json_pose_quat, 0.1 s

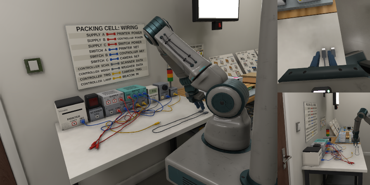R 333 -344 34, -11 -46 -88, -97 23 0, 26. Base. Camera -139 569 415, 73 -64 -25, -68 -73 -10
{"arm": {"position": [0.333, -0.344, 0.034], "rotation": [0.192, 0.601, -0.762, 0.149], "gripper": 0.026}, "base": [0.000, 0.000, 0.000]}

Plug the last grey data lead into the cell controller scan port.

{"arm": {"position": [0.334, -0.341, 0.017], "rotation": [0.188, 0.605, -0.760, 0.148]}}
